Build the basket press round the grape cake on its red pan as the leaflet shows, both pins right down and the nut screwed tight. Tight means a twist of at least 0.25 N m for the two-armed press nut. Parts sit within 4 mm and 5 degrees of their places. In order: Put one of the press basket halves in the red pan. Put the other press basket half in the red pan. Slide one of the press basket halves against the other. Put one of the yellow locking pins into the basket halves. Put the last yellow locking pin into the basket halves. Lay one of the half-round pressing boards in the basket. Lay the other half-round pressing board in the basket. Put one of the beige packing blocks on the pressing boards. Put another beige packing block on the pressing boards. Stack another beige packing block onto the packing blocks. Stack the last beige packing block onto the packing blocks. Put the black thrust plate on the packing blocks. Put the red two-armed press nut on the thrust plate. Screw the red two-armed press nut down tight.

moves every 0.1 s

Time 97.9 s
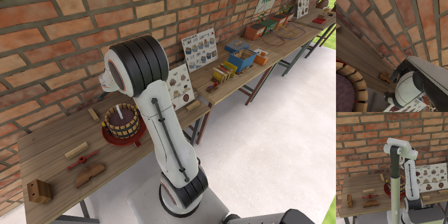C550 R443661427537591521465492593027t521533677i522600679m509562606r486557594l470556585e487543317

R499516548500514505500
R504517548500514506500m499500500
R508517547500513507500
R512517547500513508500
R514517547501514509500
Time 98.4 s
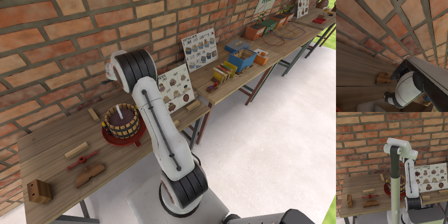C550 R445671452530595508492494599027t521533677i522601679m509562606r486557594l470556585e480560337

R516518546501514509500
R516518544501513510500
R517518542501513511500
R518517540501512512500
R518517539501512512500
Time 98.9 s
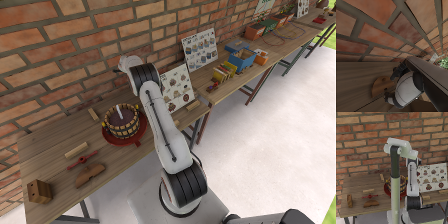C550 R451681473515599501516497599027t521533677i522601679m509562606r486557594l470556585e482581353

R517515534502511511500
R514512527502509510500
R510508519502506507500
R507505512502504504500
R503501505502502502500
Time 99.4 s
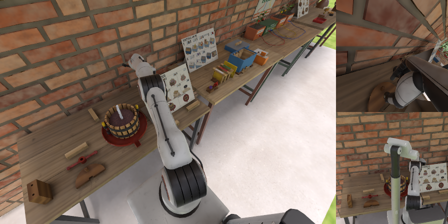C550 R457689488497600500533501594027t521533677i522601679m509562606r486557594l470556585e486597361

R502499501
hold
hold
hold
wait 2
R499498499
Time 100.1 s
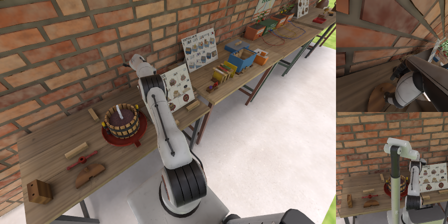C550 R457689489497600501533500594027t521533677i522601679m509562606r486557594l470556585e487596361

hold
hold
R500499498
hold
hold
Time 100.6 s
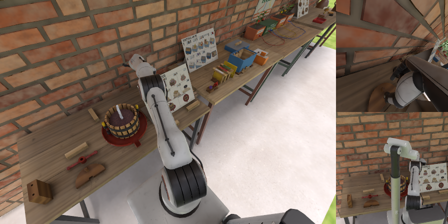C550 R457689488497600501533500594027t521533677i522601679m509562606r486557594l470556585e486596361

R500505499
R500512499500499501500i499498499
R500518498t500504500i500494499m500500499r500500499l501500499
R501519498501499501500t500502500i499497500m501500500r500501500l501500500
R500516499t500502500i500499500r500501500
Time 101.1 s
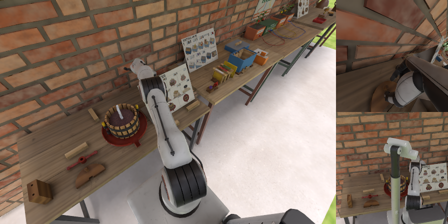C550 R457697488496600501532500595023t522535677i522597678m509562605r486557593l470556584e487599361

R500513499t500506499i500494499m500500498r500500498l500500498
R500512499t500504500i500496500m499500500r500499500l500500501
R500511499t500504500i500496500r500500501l500500501
R500510499t500502501i500497501l500500501
R500509499t500503500i500496500
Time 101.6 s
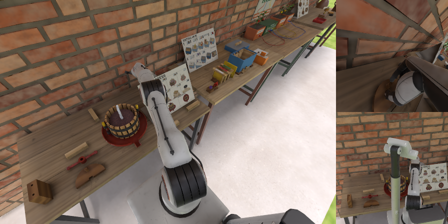C550 R457704488495600501532500595015t522540677i522592678m509561605r486557594l470556585e486604362

Rt500504500i500495500
Rt500505500i500494500
Ri500495500
Rt499504500i500494500
Rt500505500i500498500
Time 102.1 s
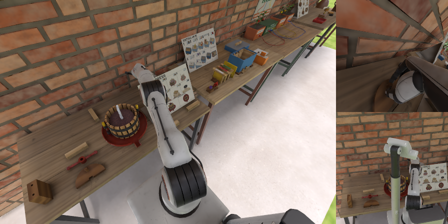C550 R457705488495600502532500595006t521547677i522585679m509561605r486557594l469556585e486605362

hold
Rt500505500
Rt500503499i501494499r500500499
Rt501509497i502488496m500500497r500500496l501500497
Rt501514495i503482494m500500495l501501496
Rt501516495r500500496
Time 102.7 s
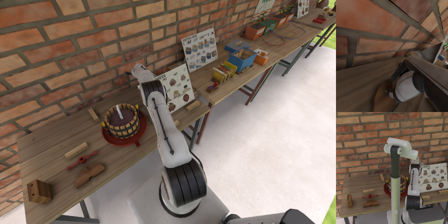C550 R457705488495600501532500595002t522549677i523582678m509562603r486557591l470556582e486605362

R500498499i502484495m500500495r500500496l501501496
R500493499m500500496r500500496
R500487499m500500496r500500496l501501497
R500480499t502516495m500500496r500501496l500501497
R500478498m500500496r500501496l500501497
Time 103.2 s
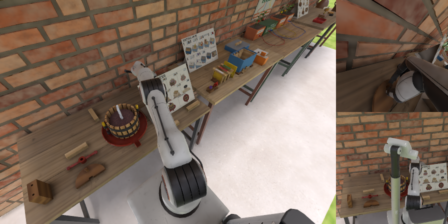C550 R457699488495600502532500595002t521549677i523582678m509562596r486558585l470558576e486602362

R500480499m500500496r499501496l500501497
R501486499m500500496r499501496l500501497
Rm500500496
R501497498
R500498499m500501497r500502499l500501499
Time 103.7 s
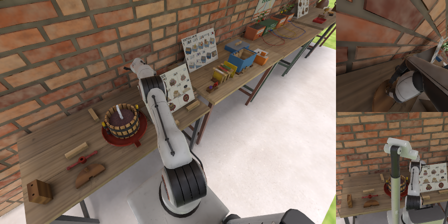C550 R457695488495600502532500595002t521549677i523582678m509563590r486559580l469559573e487598361

hold
hold
R496492493
R490485487
R483477480499501499500
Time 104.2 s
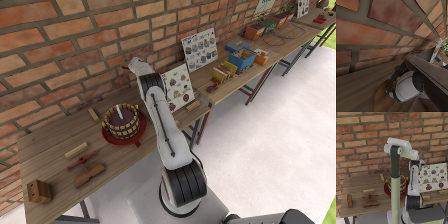C550 R454691485495600502532500595003t521549677i522582678m509564589r486560580l469560572e486594360

R480474472
R477470466499501499500
R476467463499501499500
R475468461499502499500
R476468460
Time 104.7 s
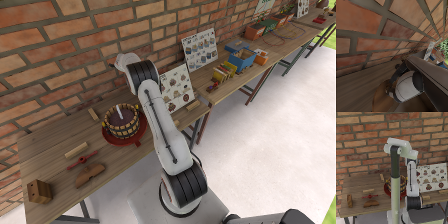C550 R441675466496600502535500594002t522549677i523582678m509564589r486560580l469560572e481574348

R477469459498501499500
R478470459498501499500
R478472457
R479472456499501499500
R480474455
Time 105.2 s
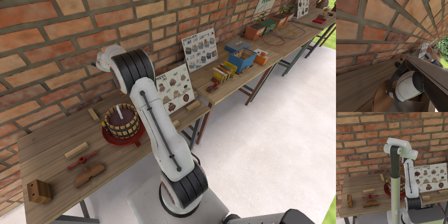C550 R429660444497600502537499593002t522549677i522582678m509564589r486560580l469560572e479558333

R481476454
R484482452498501500500
R485486449498501499500
R488492447
R490497447499501499500
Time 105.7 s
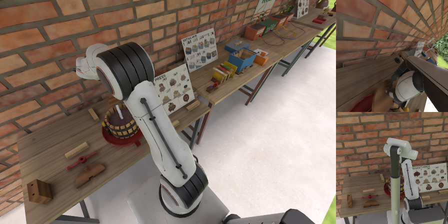C550 R422653420497600502538499593002t522549677i523582678m509564589r486560580l469560572e480546317

R494503452499501499500
R495507459498500499500
R497508469
R499507481
R500504490
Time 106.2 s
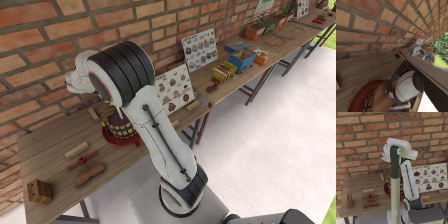C550 R419656400499600502539499592002t522549677i523582678m509564589r486560580l469560572e481542309

hold
hold
hold
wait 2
R502499500
R503500500
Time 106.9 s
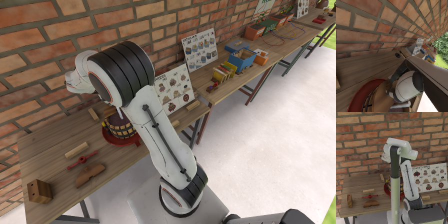C550 R419656400499600501539500592002t522549677i523582678m509564589r486560580l469560572e481542309

hold
hold
hold
R505499495500500499500
R508501491500501498500
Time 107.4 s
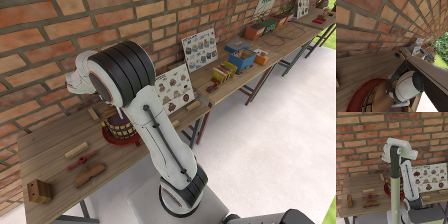C550 R420657398500600501539500592002t522549677i523582678m509564589r486560580l469560572e482542308

R507504491500501498500
R504506495
R503509498
R502509499
R501509499
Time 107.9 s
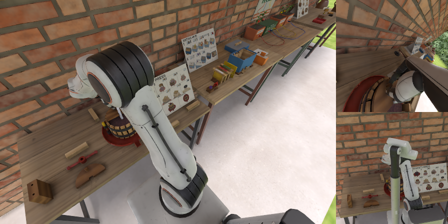C550 R422661397501600501539499592002t522549677i522582678m509564589r486560580l469560572e481542308

R501509499
R501509500
R501509500
R501509500
R501509499
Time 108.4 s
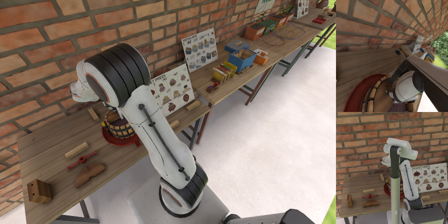C550 R422667397501600501539499592002t522549677i522582678m509564589r486560580l469560572e479544310

R501508499
R501507499
R501504500
hold
hold
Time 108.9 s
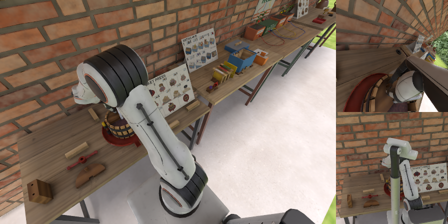C550 R422670397501600501539499592002t522549677i522582678m509564589r486560580l469560572e477545311

R501493500
R501487500
R501483499
R501483499
R501483500
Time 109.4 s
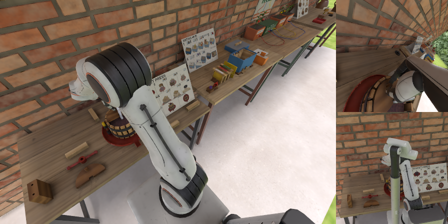C550 R422663397501600501539499592002t522549677i522582678m509564589r486560580l469560572e480543309

R501483500501500500500
R500485502
R498487504
R495490507
R494494508
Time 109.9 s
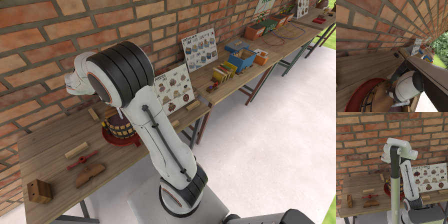C550 R420657399501600502539498592002t522549677i522582678m509564589r486560580l469560572e481542308

R497497505
R500499501
hold
hold
hold
R505500495
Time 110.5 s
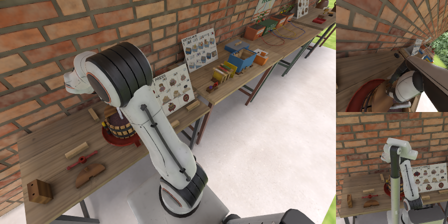C550 R419657400501600502539498592002t522549677i522582678m509564589r486560580l469560572e480543309

R508501491499499500500
R508504491
R505506495
R503508498
R501509499
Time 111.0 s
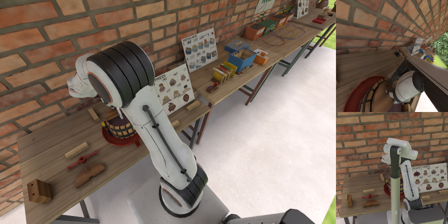C550 R422660397501600501538499592002t522549677i522582678m509564589r486560580l469560572e481542308

R501509499
R501509499
R501509500
R501509500
R501509500
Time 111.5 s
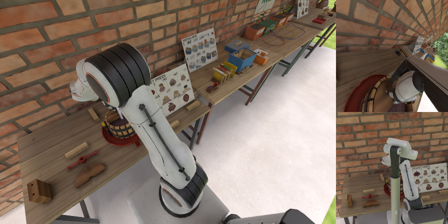C550 R421666397501600501539499592002t522549677i522582678m509564589r486560580l469560572e479543310

R501509499
R501509499
R501507500
hold
R502500499
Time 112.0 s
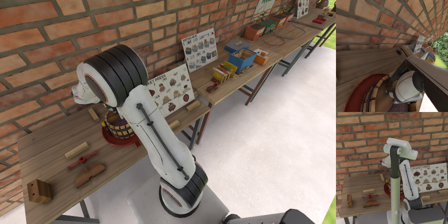C550 R421670397501600501539499592002t522549677i522582678m509564589r486560580l469560572e477545311

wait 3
Rt501508498i501493498
Rt500499500i500499500
Ri500501500
Rt500498500i500501500
Rt500498500i500502500
Rt500498500i499503500
Rt500495500i499507499m500499506r500500504l501497503
Rt500497500r500498505l500498504
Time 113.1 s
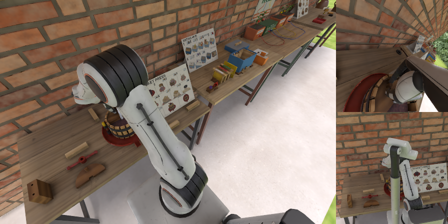C550 R422670397501600501539499592009t521545677i522586678m509563590r486560580l469559573e477545311

Ri500504500m500499511r500496506l501497508
Rm500499508r500498508l500499504
R501495500t500499500i500501500m500501506
R501489500m500500503r500501505l500500502
R501481500i499500500m500500503r500500503
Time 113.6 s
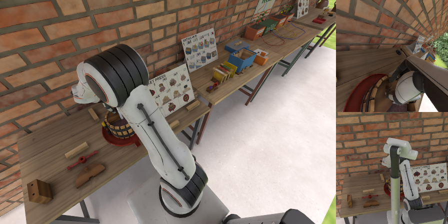C550 R422668397501600501539499592013t521543677i522591678m509562601r486557591l469557580e478544310

R501477499m500500503r500500503l501500502
R501477499m500500503l501500502
R501482500l501500502
R500489500l500500502
Rl500499502
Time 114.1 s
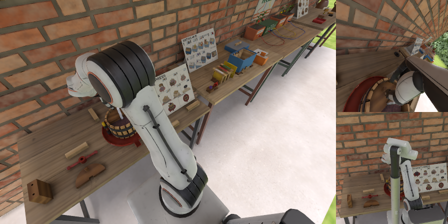C550 R421659397501600501539499592013t521542677i521591678m509562605r486557594l470556583e481541308

R501498499
Rl501499501
hold
R500498499499498500500t500495500i500505500
R498497497497496500500t500491500i500509500
R495495494495493499500
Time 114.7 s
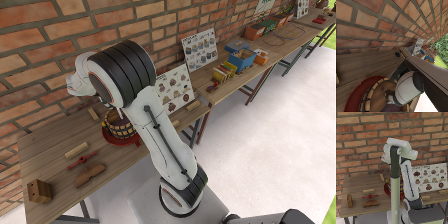C550 R421658396501600499536501593019t521538677i522595678m509562605r486557594l470555585e482541307

R493494490493491499500
R492494487492488499500t500498500
R491494486491486499500
R491494485490485499500
R491495485490484499500
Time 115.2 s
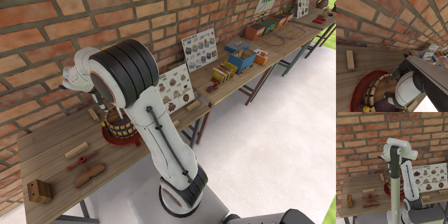C550 R416655389507599485514514598027t521533677i521600678m509562605r486557594l470555585e483540306

R492496484490484500500
R492497483490484500500
R492497482491484501500
R493498482491484501500
R493499482491484501500
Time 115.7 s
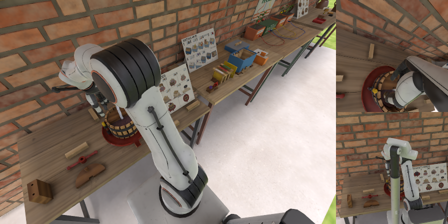C550 R411654379515595472484531594027t521533677i521600678m509562605r486557594l470555585e484540306

R493500482491484502500
R493500481492484503500
R493500481493484503500
R492501481493484503500
R492503481492484504500
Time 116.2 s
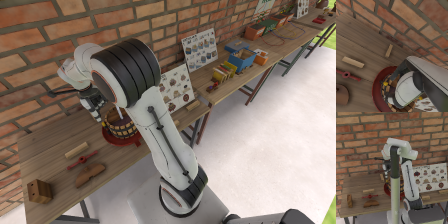C550 R407654368522591465455542579027t521533677i521600678m509562605r486557594l470555585e484540306

R493504481493484505500
R494504481494483505500
R494505481494483505500
R493507481494484505500
R493509480494484506500
